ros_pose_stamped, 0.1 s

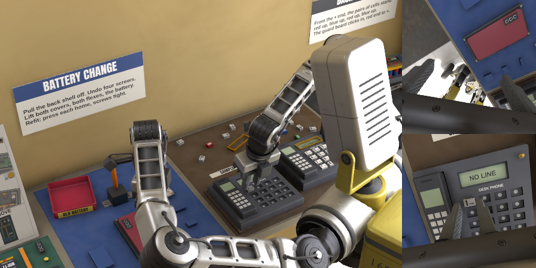R 370 -49 61, 21 -8 -97, -34 -94 0, 25. L 409 280 187, 0 0 -100, 45 -89 0, 110. Base. Camera -405 1052 1235, 52 -61 -60, -77 -64 -1
right_pose: {position: {x: 0.3696, y: -0.0486, z: 0.0614}, orientation: {x: 0.978, y: -0.173, z: 0.112, w: 0.021}}
right_gripper: {position: 0.0245}
left_pose: {position: {x: 0.4093, y: 0.2800, z: 0.1866}, orientation: {x: 0.973, y: 0.231, z: 0.001, w: 0.002}}
left_gripper: {position: 0.1100}
base: {forward: 0.0000, left: 0.0000, turn_left: 0.000}

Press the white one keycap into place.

right_pose: {position: {x: 0.3743, y: -0.0507, z: 0.0604}, orientation: {x: 0.984, y: -0.175, z: 0.010, w: 0.001}}
right_gripper: {position: 0.0000}
left_pose: {position: {x: 0.4097, y: 0.2797, z: 0.1864}, orientation: {x: 0.973, y: 0.231, z: 0.001, w: 0.001}}
base: {forward: -0.0001, left: 0.0000, turn_left: 0.000}
